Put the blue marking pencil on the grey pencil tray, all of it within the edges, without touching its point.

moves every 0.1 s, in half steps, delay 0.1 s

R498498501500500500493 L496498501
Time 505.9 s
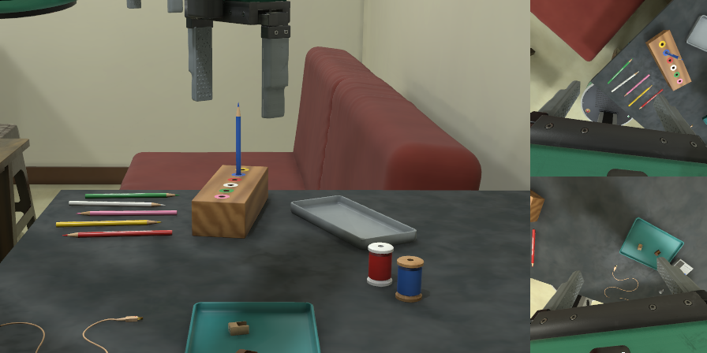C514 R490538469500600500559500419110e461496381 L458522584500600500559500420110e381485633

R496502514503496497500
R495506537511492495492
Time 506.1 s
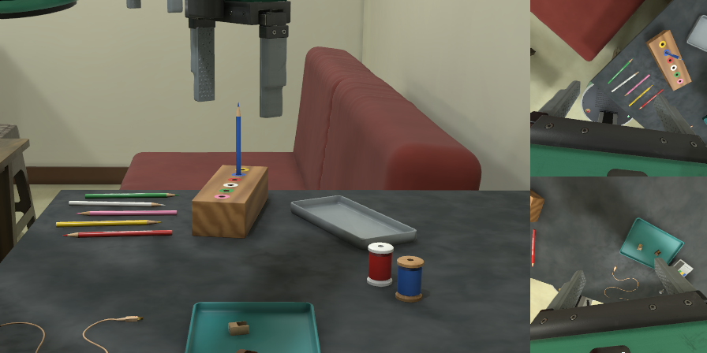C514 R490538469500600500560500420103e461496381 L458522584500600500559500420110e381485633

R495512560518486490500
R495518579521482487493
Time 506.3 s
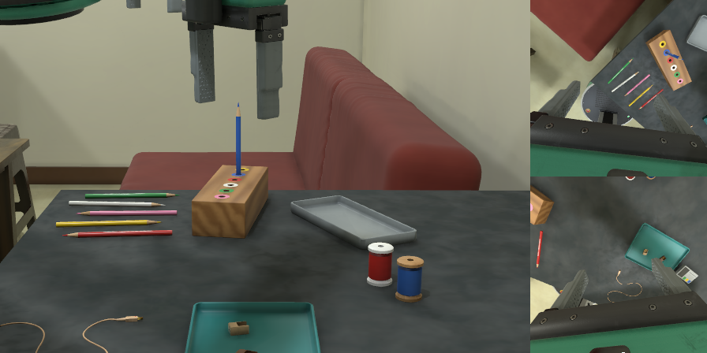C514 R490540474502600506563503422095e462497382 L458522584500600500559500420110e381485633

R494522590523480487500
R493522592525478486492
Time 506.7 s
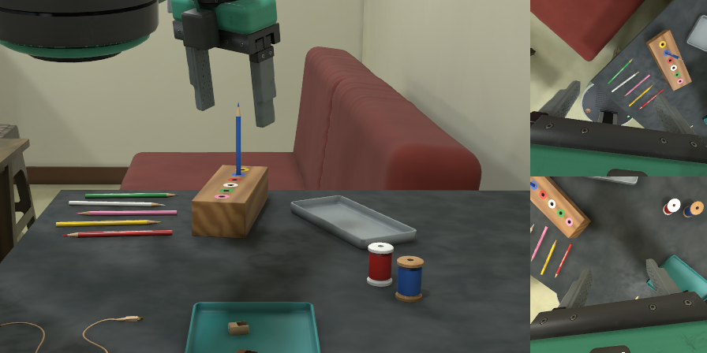C514 R489545494510597524575509434080e468503388 L458522584500600500559500420110e381485633

R494520590527480485500
R493520588526478484492
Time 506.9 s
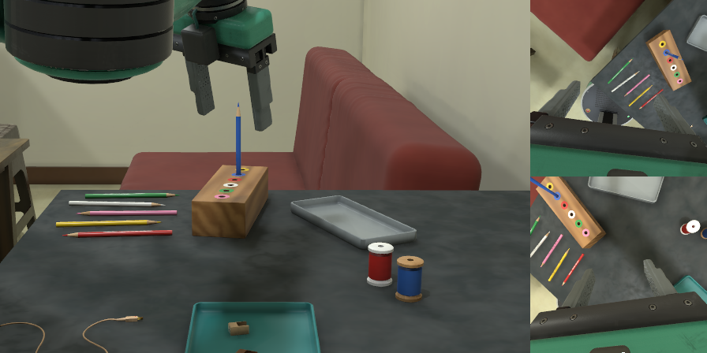C514 R489547503512593534580511441073e470506392 L458522584500600500559500420110e381485633

R495522585526480484500
R496522581525480486493
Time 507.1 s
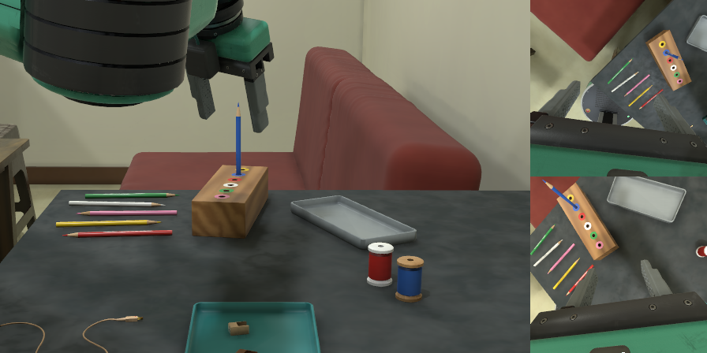C514 R488550513514588544585512449065e472511395 L458522584500600500559500420110e381485633

R494520577525478486500e511532530
R495520573527480485492
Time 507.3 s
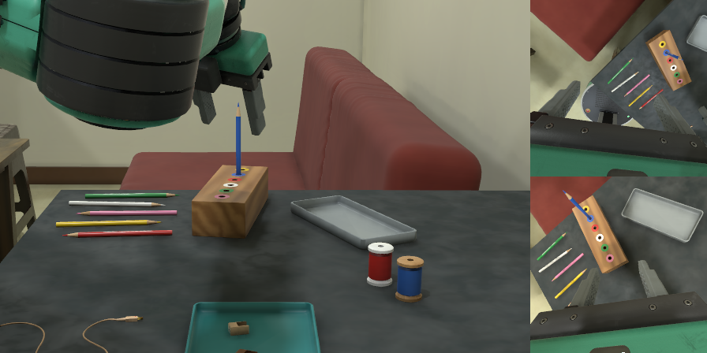C514 R488553522515583554590512457058e474515399 L458522584500600500559500420110e381485633

R496518570527480485500
R497518564527480485500
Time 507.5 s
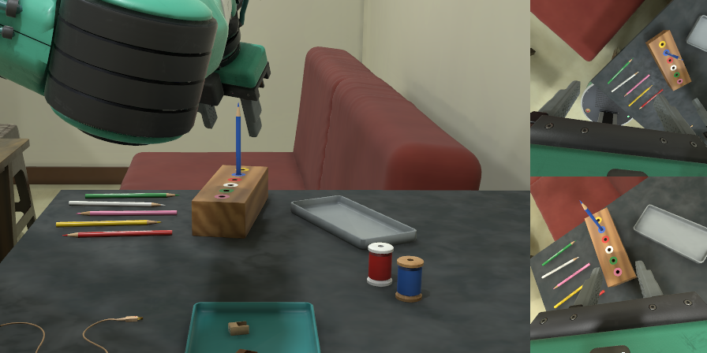C514 R488555530514576563593511465050e474518402 L458522584500600500559500420110e381485633

R499518557526480484500
R499518552524478484500
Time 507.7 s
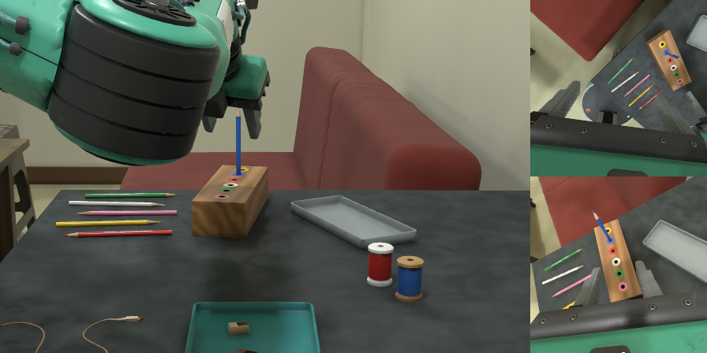C514 R487557537513569571596509474050e475522404 L458522584500600500559500420110e381485633

R499516544523480487500
R499512536523482487500
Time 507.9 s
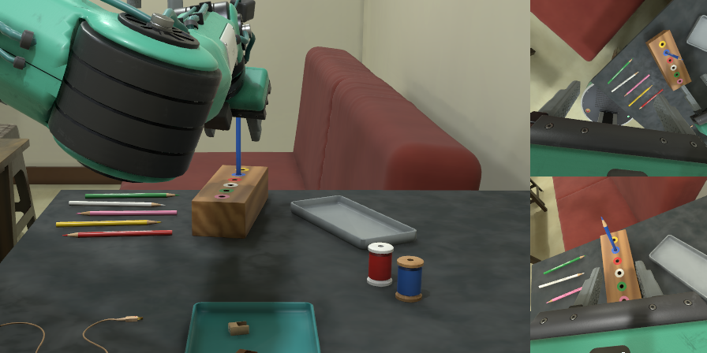C514 R488559543510562578598505483050e474525406 L458522584500600500559500420110e381485633

R499510523520486490500
R498506515515490493500
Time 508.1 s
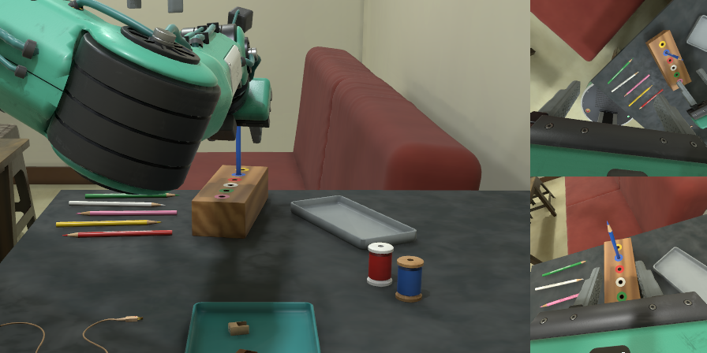C514 R488561546508554584599502490050e474528407 L458522584500600500559500420110e381485633

R497502509507494496500
hold
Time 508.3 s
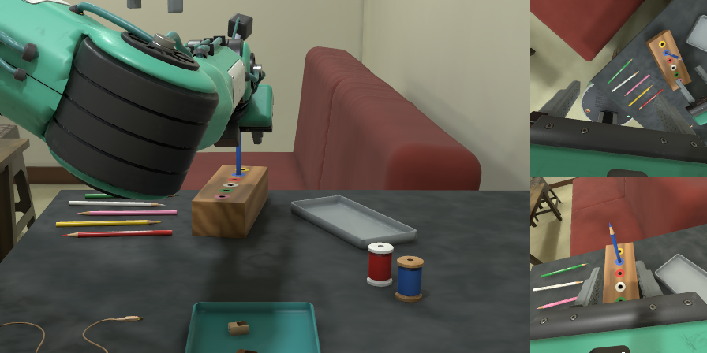C514 R488561547506550586600501493050e474529407 L458522584500600500559500420110e381485633

R498498501
hold
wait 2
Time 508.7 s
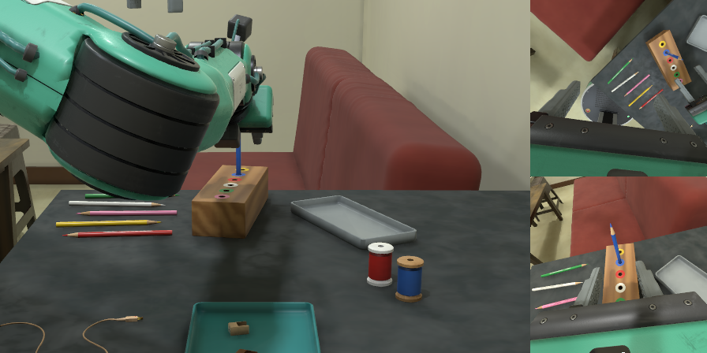C514 R488561548506550586600500493050e474529408 L458522584500600500559500420110e381485633

hold
R494496500
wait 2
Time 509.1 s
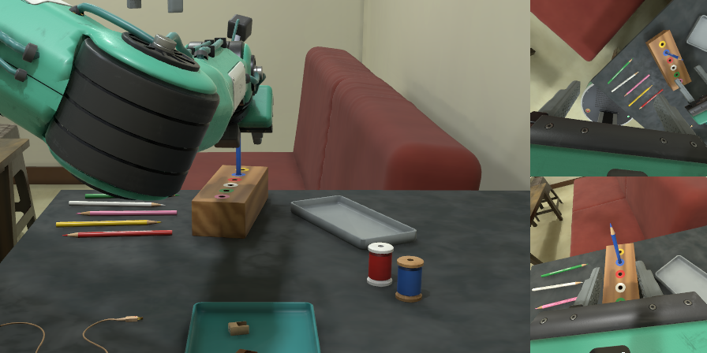C514 R487561548506550586600500493050e474529407 L458522584500600500559500420110e381485633

R497500505
R498506520
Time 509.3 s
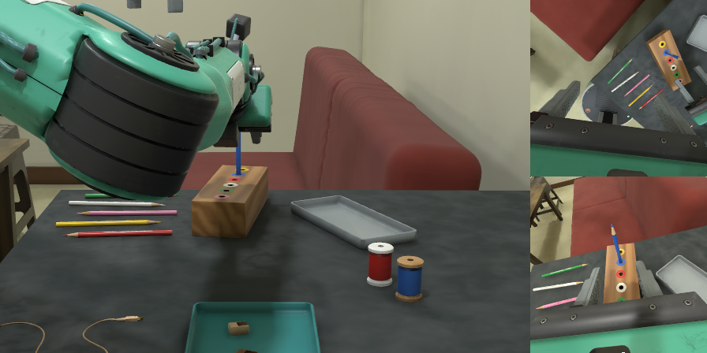C514 R487561548506550586600500493050e474529407 L458522584500600500559500420110e381485633

R499514536
R500520548501498498500
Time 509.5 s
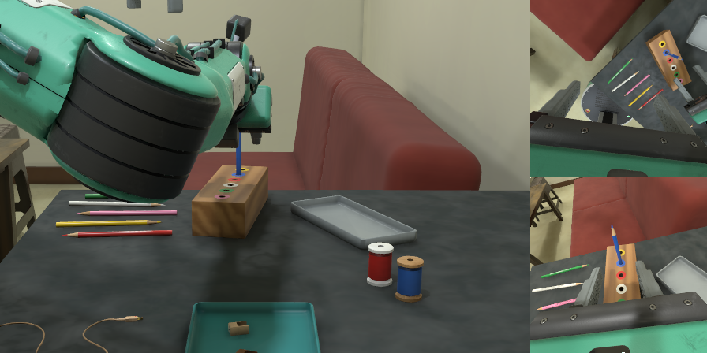C514 R487562549506550586600500493050e474530409 L458522584500600500559500420110e381485633

R501524550501498498490
R500520542500500500500
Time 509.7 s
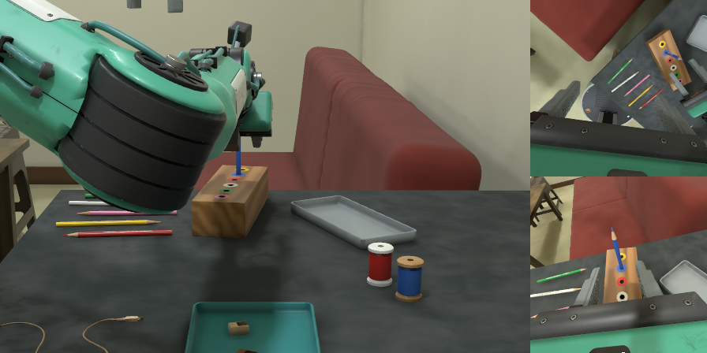C514 R488564555505550586600500494050e475534414 L458522584500600500559500420110e381485633

R499516532500502500488
R500510521
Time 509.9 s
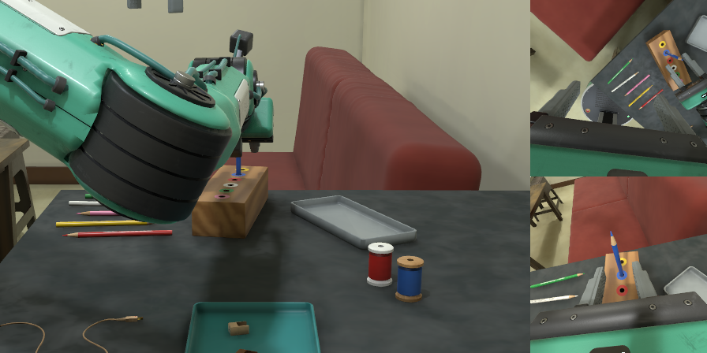C514 R488567560505550587600500494040e475537419 L458522584500600500559500420110e381485633

R497504511500500500500
hold
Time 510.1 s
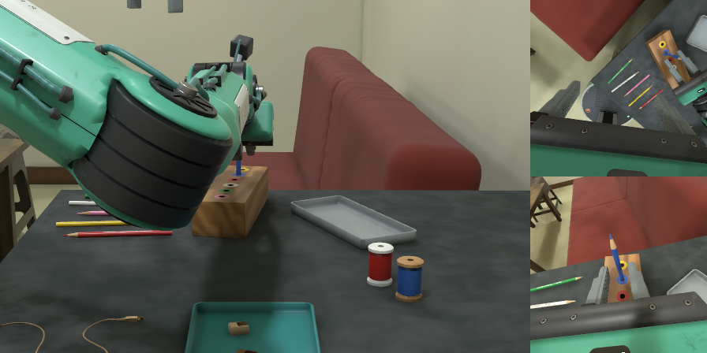C514 R488569562506550587600500494028e475539421 L458522584500600500559500420110e381485633

hold
R498498501500500500472
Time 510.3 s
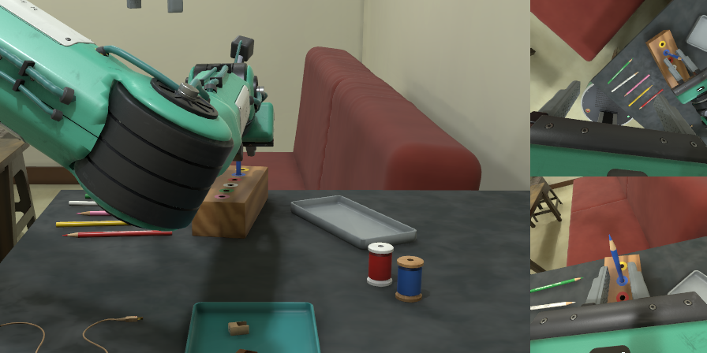C514 R488569562506550587600500494028e476539422 L458522584500600500559500420110e381485633

hold
hold
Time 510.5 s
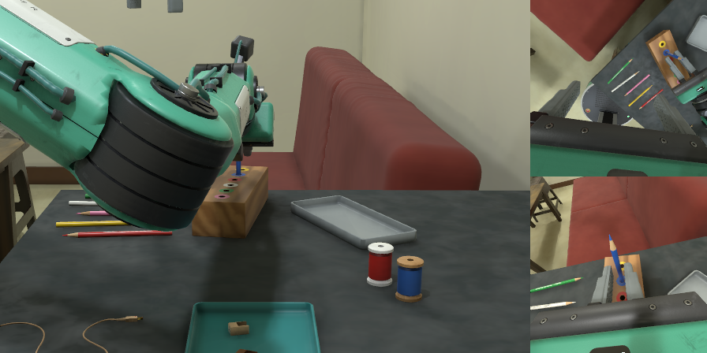C514 R488569562505550587600500494007e476539422 L458522584500600500559500420110e381485633

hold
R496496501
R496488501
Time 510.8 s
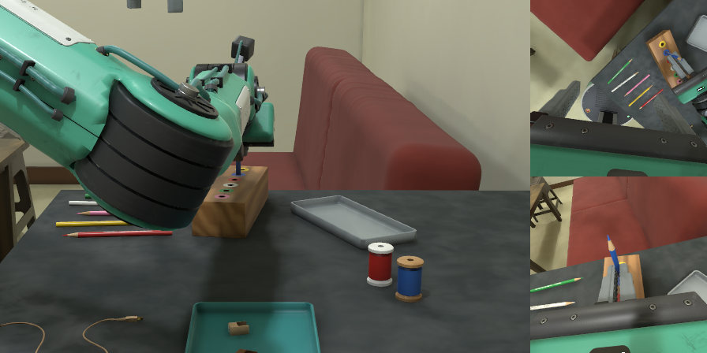C514 R488569563505550587600500494005e476539422 L458522584500600500559500420110e381485633

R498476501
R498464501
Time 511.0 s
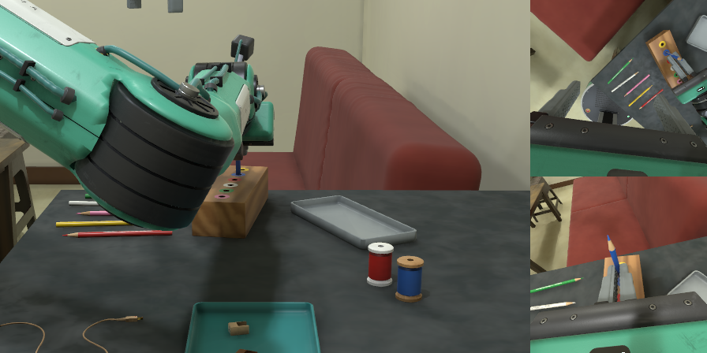C514 R488568563505550587600500494005e476539422 L458522584500600500559500420110e381485633

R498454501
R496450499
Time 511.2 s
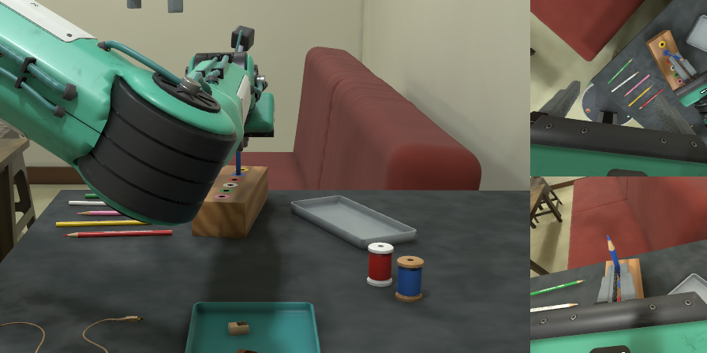C514 R488564563505550587600500494006e476537422 L458522584500600500559500420110e381485633

R496454499
R498472501
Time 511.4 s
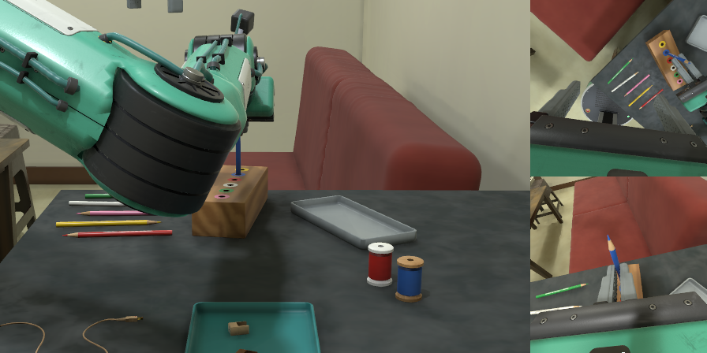C514 R488559563506550587600500494005e477536422 L458522584500600500559500420110e381485633

hold
hold
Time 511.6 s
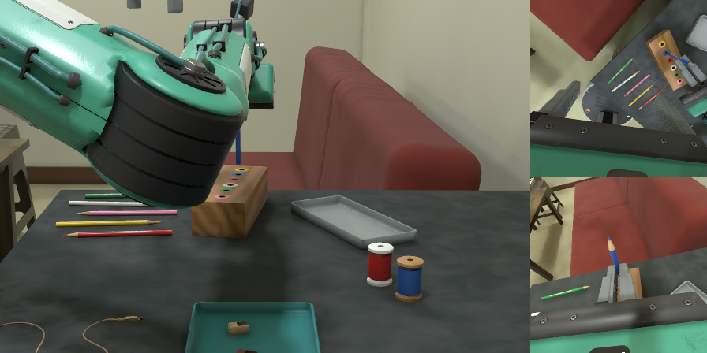C514 R488556562506550587600500494005e478534422 L458522584500600500559500420110e381485633

hold
R505494494491498497500
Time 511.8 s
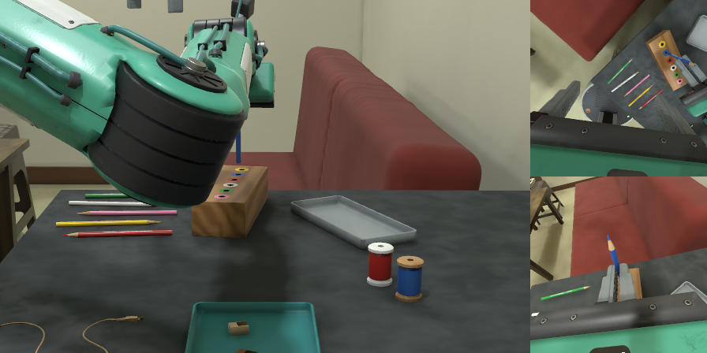C514 R488556563505550587600500494005e478534422 L458522584500600500559500420110e381485633

R514492490480494496500
R521492487471492494500
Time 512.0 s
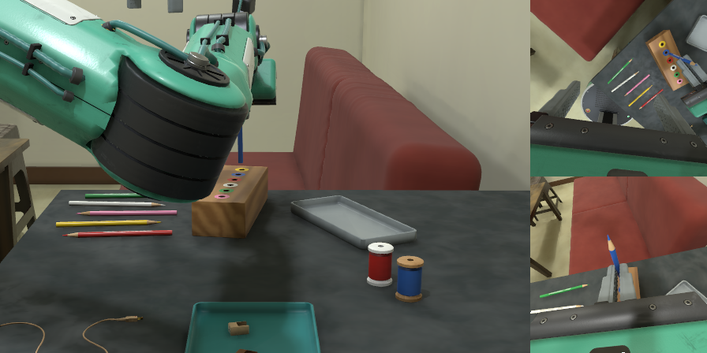C514 R489555562505554584600498495005e479533422 L458522584500600500559500420110e381485633

R524496484467492494500
R528498481467492494500e524462530
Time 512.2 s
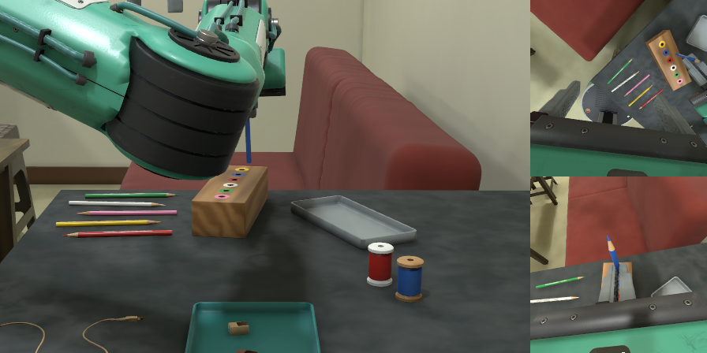C514 R492555560504563578600496499004e481529424 L458522584500600500559500420110e381485633

R529500479467492494500e522462531
R531502478465490494500
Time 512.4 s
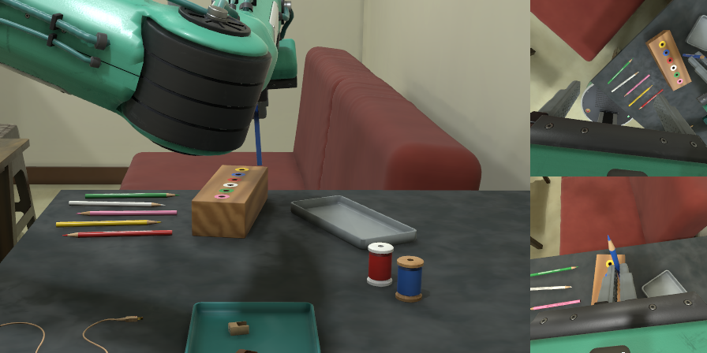C514 R496555558503572569600493503005e483525427 L458522584500600500559500420110e381485633

R531506478465490494500
R531510480467492494500
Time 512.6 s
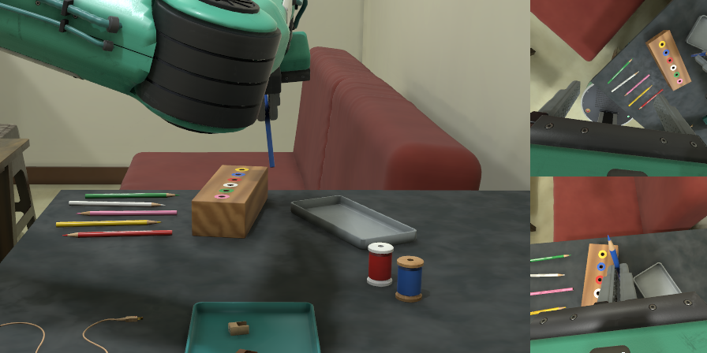C514 R499556555502581559599492508006e485522430 L458522584500600500559500420110e381485633

R531512480466492492500
R531516478466492492500
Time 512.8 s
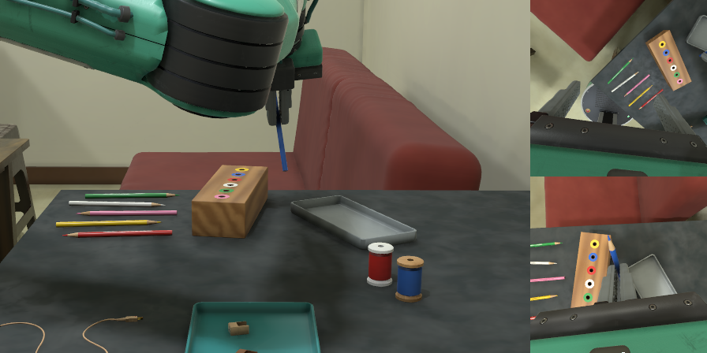C514 R503557553503587549599490512006e487519434 L458522584500600500559500420110e381485633

R531516478467492494500
R531518478465492494500
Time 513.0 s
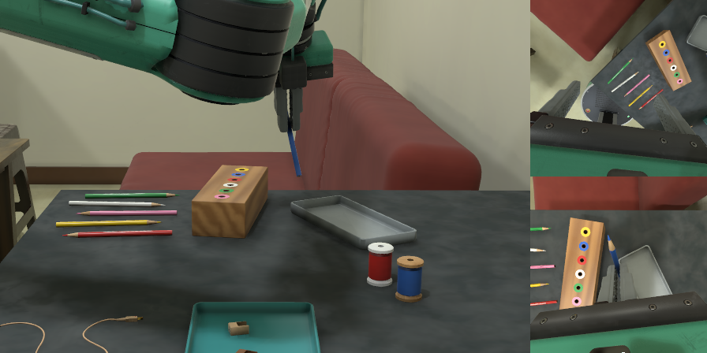C514 R507560551504593537598489516006e488517438 L458522584500600500559500420110e381485633

R530522480464492492500
R528524481466490492500
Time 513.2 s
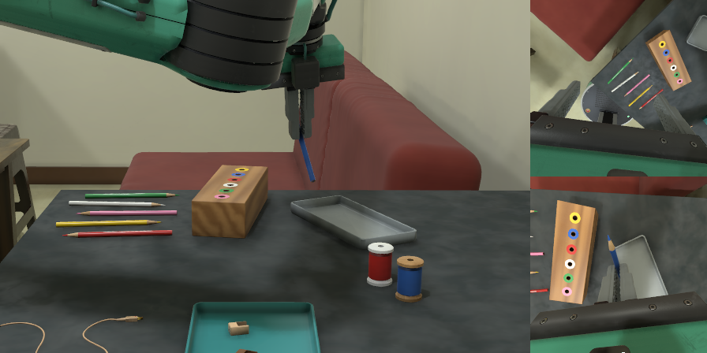C514 R511562548505597524597490521006e489515442 L458522584500600500559500420110e381485633

R528526481467490494500
R527528479467492494500
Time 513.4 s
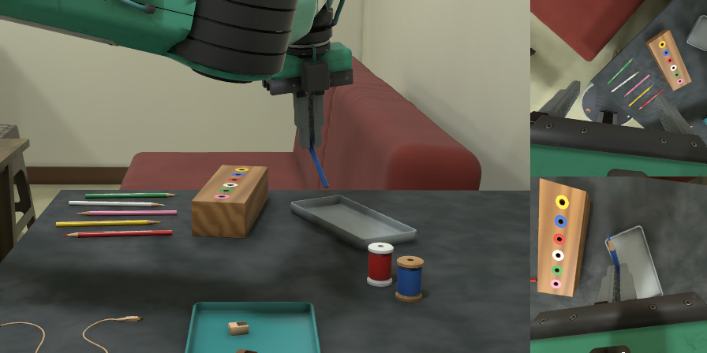C514 R514565546507599512596490526006e490514447 L458522584500600500559500420110e381485633

R526528482466492492500
R524530484466492492500
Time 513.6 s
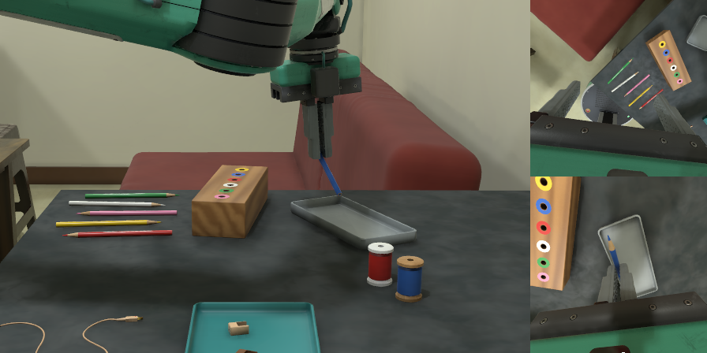C514 R517568544509600500595492531006e491513452 L458522584500600500559500420110e381485633

R523532485466492492500
R521534485466490492500
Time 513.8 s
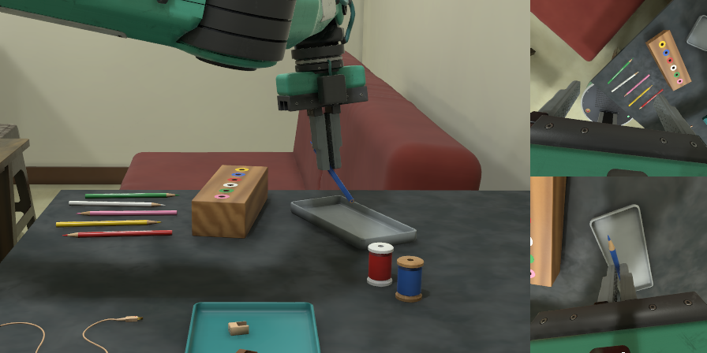C514 R520572542512598487594493534006e491513458 L458522584500600500559500420110e381485633

R517536486467490494500
R514532490471492494500e492502557
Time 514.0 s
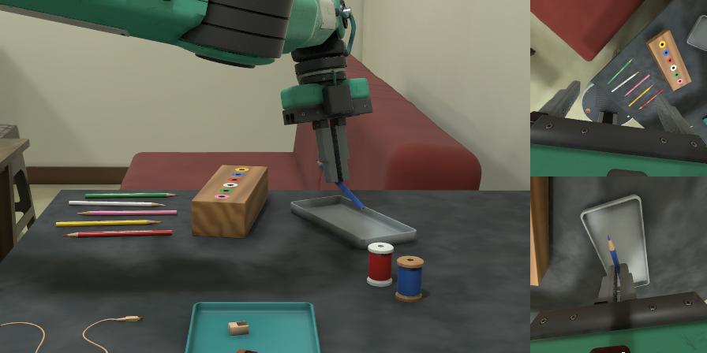C514 R523576541515596475592495539006e490513463 L458522584500600500559500420110e381485633

R510530491473494494500
R506524494477494494500
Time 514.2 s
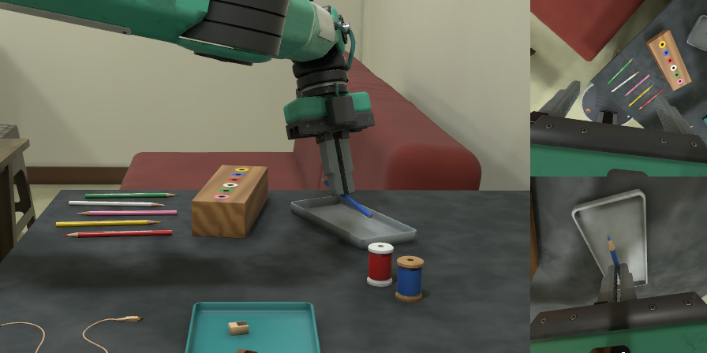C514 R525580540518592465591498542006e489513469 L458522584500600500559500420110e381485633

R503518497484494496500
R501508498493498496500
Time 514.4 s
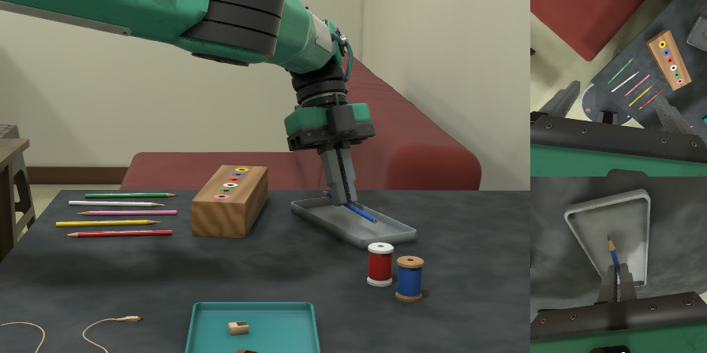C514 R525583539520588458590500544006e488514474 L458522584500600500559500420110e381485633

R499500498498500499500
hold
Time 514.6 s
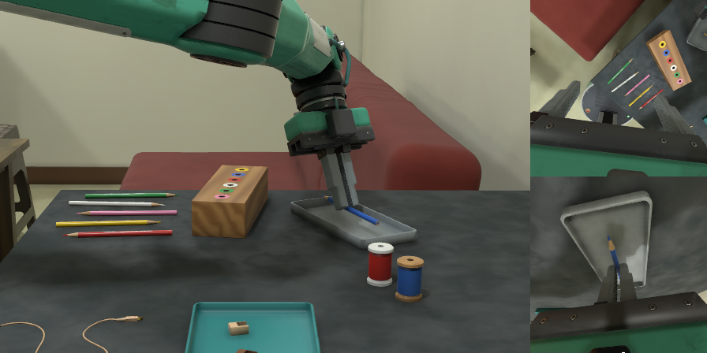C514 R526584539522587456590500544006e488515475 L458522584500600500559500420110e381485633

hold
R498498499
R498502499
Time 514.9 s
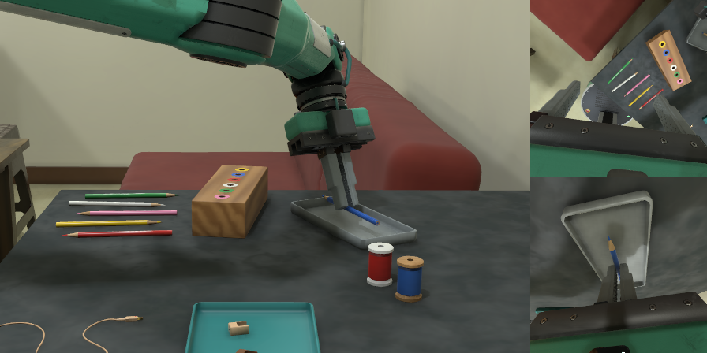C514 R526584539521587456590500544006e488515476 L458522584500600500559500420110e381485633

R498508499
R498510499
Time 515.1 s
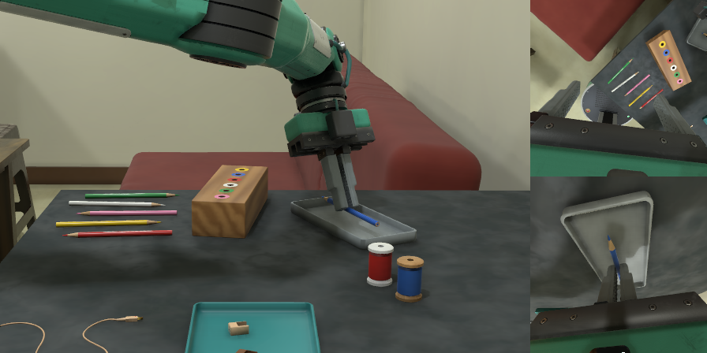C514 R526584539521587456590500544006e488515475 L458522584500600500559500420110e381485633

R498508499
R498508499
